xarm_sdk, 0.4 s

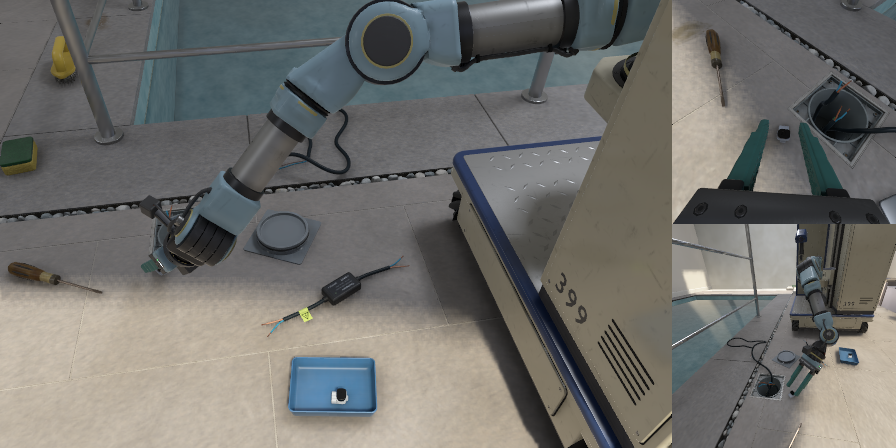R 940 -226 39, 47 -53 -71, -75 -67 0, 40. Camera 732 448 759, -12 -70 -71, -99 17 0
arm.set_servo_cartesian([940.0, -226.2, 39.4, -180.0, -44.8, -48.3])
arm.set_gripper_position(425)

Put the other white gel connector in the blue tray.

arm.set_servo_cartesian([940.9, -228.4, 29.6, -179.6, -45.1, -47.3])
